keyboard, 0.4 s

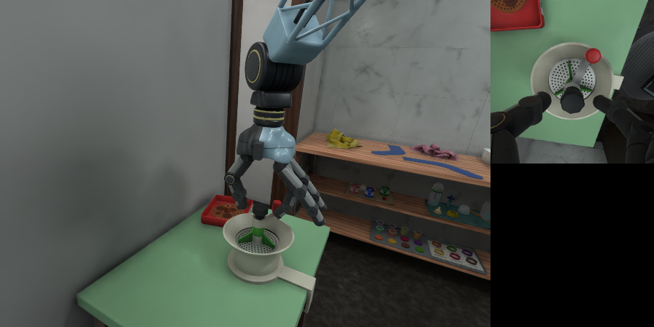R 50 262 488, 0 100 0, 95 0 -32, 59, tips 0 -42 175, 30 123 158, 0 40 178, -30 123 158. Base. Camera 1216, 2 33 94, 100 -6 0

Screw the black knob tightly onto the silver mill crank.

> r44
